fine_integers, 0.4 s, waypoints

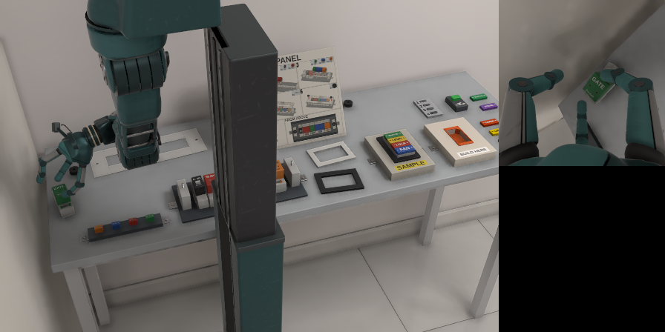R 313 -362 94, 66 13 -74, -73 -14 -67, 67, tips 0 -41 153, 36 21 152, -36 21 153. Base. Camera 140 968 1159, -21 -74 -64, -96 28 -2
31344,-36179,9377,-19299,15937,-6181,6661,0,-4143,15291,3609,2084,15247,-3612,2085,15253,0,0,0

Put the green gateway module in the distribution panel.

31671,-36369,6446,-19325,15989,-6095,6699,0,-4155,15289,3621,2117,15249,-3625,2120,15255,-7,0,3
